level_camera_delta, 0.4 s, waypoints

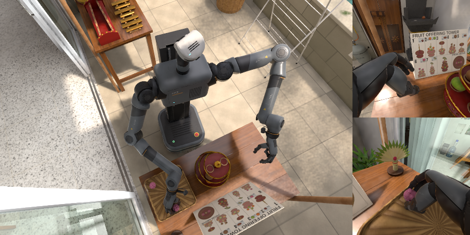R -36 1300 -80, 36 88 -32, -66 0 -75, 34, tips 16 22 123, 26 73 124, 6 73 124, -13 41 63. L 444 1112 197, -49 82 -29, -50 0 86, 43, tips 17 -17 123, 26 -76 125, 6 -77 124, -13 -41 66. Base. Camera 1335, -2 93 37, 100 3 0

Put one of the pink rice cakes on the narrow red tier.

R502480502500500500484t500505499i500496500m500497499r500500496 L500500500500500500499t500500500i500500500m500500500r500500499 B500500500
